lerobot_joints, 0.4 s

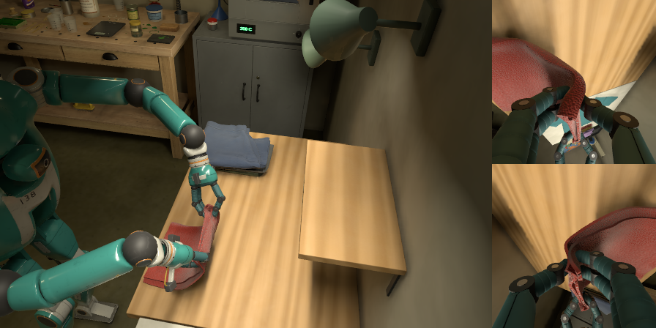R joints 66 32 -31 65 69 -72 -157, 657 -94 951, 35 50 -79, -91 0 -41, 2, tips 0 -9 143, 12 9 146, -12 11 146. L joints 79 43 -65 69 91 -54 -148, 645 74 947, 35 -48 -81, 92 0 40, 4, tips 0 10 144, 12 -12 147, -12 -10 147. Torso joints 485. Base. Camera 865 -614 1783, -13 74 -66, 98 20 3
{"right_j1.pos": 66.3, "right_j2.pos": 31.8, "right_j3.pos": -30.8, "right_j4.pos": 65.2, "right_j5.pos": 68.8, "right_j6.pos": -71.8, "right_j7.pos": -157.2, "right_grip.pos": 1, "right_thumb_x.pos": 0.0, "right_thumb_y.pos": -8.7, "right_thumb_z.pos": 143.0, "right_index_x.pos": 11.5, "right_index_y.pos": 9.2, "right_index_z.pos": 145.5, "right_middle_x.pos": -11.5, "right_middle_y.pos": 10.9, "right_middle_z.pos": 145.8, "left_j1.pos": 79.2, "left_j2.pos": 42.8, "left_j3.pos": -64.6, "left_j4.pos": 69.3, "left_j5.pos": 90.7, "left_j6.pos": -53.5, "left_j7.pos": -147.9, "left_grip.pos": 3, "left_thumb_x.pos": 0.0, "left_thumb_y.pos": 9.7, "left_thumb_z.pos": 143.9, "left_index_x.pos": 11.5, "left_index_y.pos": -12.0, "left_index_z.pos": 147.1, "left_middle_x.pos": -11.5, "left_middle_y.pos": -9.9, "left_middle_z.pos": 146.5, "t1.pos": 485.1, "forward.pos": 0.0, "left.pos": 0.0, "turn_left.pos": 0.0}

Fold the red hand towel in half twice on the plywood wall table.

{"right_j1.pos": 66.4, "right_j2.pos": 31.8, "right_j3.pos": -30.8, "right_j4.pos": 65.0, "right_j5.pos": 68.8, "right_j6.pos": -71.8, "right_j7.pos": -157.2, "right_grip.pos": 0, "right_thumb_x.pos": 0.0, "right_thumb_y.pos": 14.8, "right_thumb_z.pos": 128.8, "right_index_x.pos": 11.5, "right_index_y.pos": -10.5, "right_index_z.pos": 135.3, "right_middle_x.pos": -11.5, "right_middle_y.pos": -9.0, "right_middle_z.pos": 135.8, "left_j1.pos": 79.1, "left_j2.pos": 42.9, "left_j3.pos": -64.5, "left_j4.pos": 69.6, "left_j5.pos": 90.5, "left_j6.pos": -53.3, "left_j7.pos": -147.8, "left_grip.pos": 0, "left_thumb_x.pos": 0.0, "left_thumb_y.pos": -0.5, "left_thumb_z.pos": 139.6, "left_index_x.pos": 11.5, "left_index_y.pos": -0.3, "left_index_z.pos": 142.8, "left_middle_x.pos": -11.5, "left_middle_y.pos": 0.1, "left_middle_z.pos": 142.2, "t1.pos": 485.2, "forward.pos": 0.0, "left.pos": 0.0, "turn_left.pos": 0.0}
